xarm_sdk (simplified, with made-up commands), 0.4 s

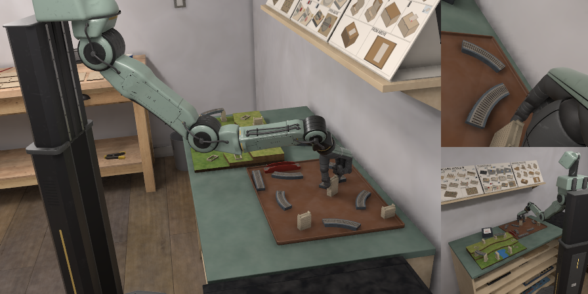R 779 143 63, 1 0 -100, 61 79 0, 21, tips 19 28 149, 20 84 151, 8 53 89, -14 48 80. Base. Camera 744 -1348 876, -21 88 -42, 98 20 -6
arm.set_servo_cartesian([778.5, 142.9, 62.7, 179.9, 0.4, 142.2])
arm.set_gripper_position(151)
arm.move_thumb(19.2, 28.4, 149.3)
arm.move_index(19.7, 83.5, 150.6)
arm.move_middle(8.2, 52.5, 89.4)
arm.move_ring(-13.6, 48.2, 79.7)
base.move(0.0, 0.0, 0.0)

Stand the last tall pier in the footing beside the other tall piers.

arm.set_servo_cartesian([778.5, 142.9, 62.6, 179.9, 0.4, 142.1])
arm.set_gripper_position(30)
arm.move_thumb(21.4, 42.3, 145.7)
arm.move_index(21.9, 70.0, 146.8)
arm.move_middle(8.2, 51.6, 85.4)
arm.move_ring(-13.6, 48.2, 75.7)
